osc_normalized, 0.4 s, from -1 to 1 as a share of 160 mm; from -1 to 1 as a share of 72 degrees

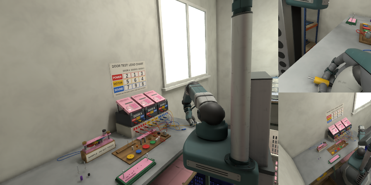R 256 -438 -3, -53 7 -84, 12 99 1, 1, tips 18 35 106, 20 56 107, 7 45 63. Camera -76 733 527, 58 -79 -18, -81 -57 -10

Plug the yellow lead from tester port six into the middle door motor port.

[-0.021, -0.012, 0.004, 0.000, -0.001, -0.008, 1.00, -0.002, -0.028, 0.019, -0.007, 0.025, 0.023, 0.000, 0.000, 0.000]
